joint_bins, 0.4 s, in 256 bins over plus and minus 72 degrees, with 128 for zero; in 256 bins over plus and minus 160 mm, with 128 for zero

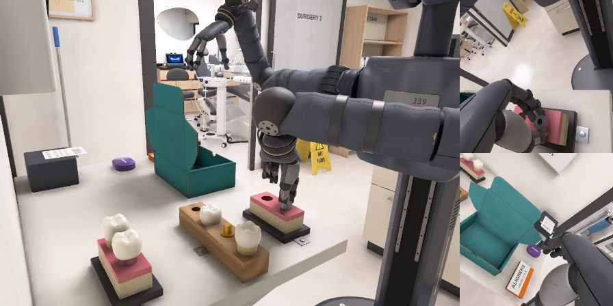R joints -58 84 112 108 96 -106 13, 338 -492 303, 0 0 -100, 100 0 0, 96, tips 15 -12 123, 21 106 124, 4 106 125, -13 107 122, -28 104 102. L joints 88 11 -86 74 124 -88 -82, 462 -48 67, -1 -1 -100, 82 57 -1, 15, tips 14 -31 124, 23 -62 125, 6 -60 124, -10 -43 56, -22 -42 51. Torso joints 604. Camera 912 347 346, -59 -75 -30, -79 61 2

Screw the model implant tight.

128 128 128 128 128 128 128 255 128 128 128 128 128 128 128 128 128 128 128 128 128 128 128 129 119 127 117 128 112 104 6 126 145 134 129 118 131 128 122 131 128 128 128 128 128 128 128
